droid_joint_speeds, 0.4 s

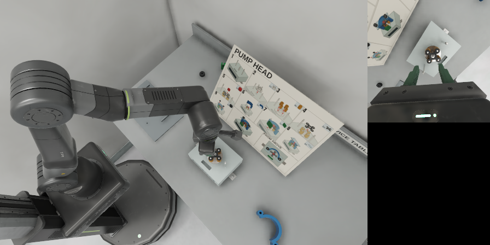R joints 26 38 82 0 60 23, 489 -287 143, 0 0 -100, -76 -65 0, 50. Torso joints 487. Camera 347 -483 941, 16 37 -91, 72 -68 -15

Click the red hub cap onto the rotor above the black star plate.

[-0.41, -0.14, 0.34, 0.02, -0.20, 0.90, 0.63, 0.000]
